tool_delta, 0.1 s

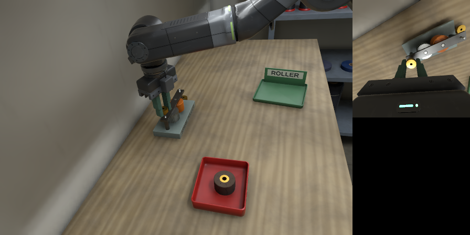R -97 426 602, 0 100 0, 62 0 78, 25. Base. Camera 526, -8 61 79, 99 14 0

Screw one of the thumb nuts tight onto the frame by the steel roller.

R499500506500500500475
